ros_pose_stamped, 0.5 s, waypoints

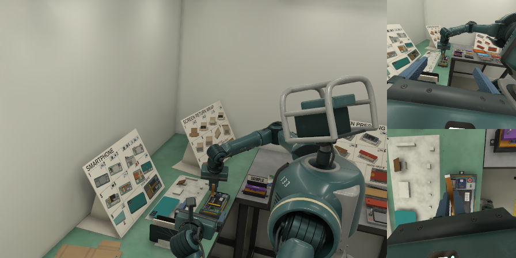R 437 -359 69, 8 -34 -94, -97 -23 0, 11. L 346 109 255, 5 -99 -10, -99 -4 -10, 110. Base. Camera 67 1150 936, 28 -89 -36, -94 -32 6
right_pose: {position: {x: 0.4373, y: -0.3592, z: 0.0688}, orientation: {x: 0.771, y: -0.611, z: 0.142, w: 0.110}}
right_gripper: {position: 0.0113}
left_pose: {position: {x: 0.3459, y: 0.1087, z: 0.2549}, orientation: {x: 0.512, y: -0.536, z: 0.509, w: 0.437}}
left_gripper: {position: 0.1100}
base: {forward: 0.0000, left: 0.0000, turn_left: 0.000}

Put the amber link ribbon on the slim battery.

right_pose: {position: {x: 0.4118, y: -0.3340, z: 0.0528}, orientation: {x: 0.697, y: -0.694, z: 0.126, w: 0.126}}
right_gripper: {position: 0.0089}
left_pose: {position: {x: 0.3453, y: 0.1094, z: 0.2551}, orientation: {x: 0.512, y: -0.536, z: 0.510, w: 0.437}}
base: {forward: 0.0002, left: -0.0002, turn_left: 0.000}
